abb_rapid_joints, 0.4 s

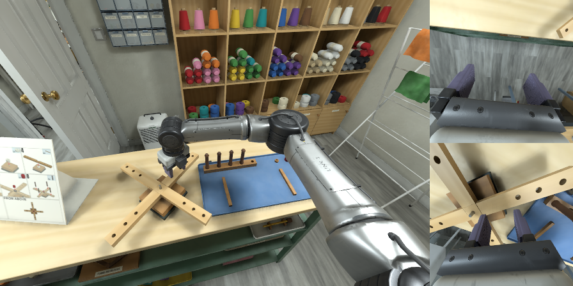R joints 89 45 -92 91 87 -81 -134, 594 -257 981, 10 5 -99, -1 -100 -5, 45. L joints 109 49 -102 92 -78 76 2, 596 270 1106, 21 -19 -96, -64 -77 1, 94. Torso joints 394. Base. Camera 217 -61 1470, 50 -54 -67, -73 -68 0
T_ROB_R: MoveAbsJ [89.4,44.9,-92.2,90.6,87.4,-81.4,-133.5], vmax, fine, tool0;
T_ROB_R: g_MoveTo 45.3;
T_ROB_L: MoveAbsJ [108.7,49.0,-101.6,91.8,-77.7,75.8,1.9], vmax, fine, tool0;
T_ROB_L: g_MoveTo 94.0;
Set_torso [394.0];
Set_base [0.0,0.0,0.0];

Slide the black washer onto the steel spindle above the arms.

T_ROB_R: MoveAbsJ [89.3,42.7,-90.2,71.0,95.8,-90.0,-137.3], vmax, fine, tool0;
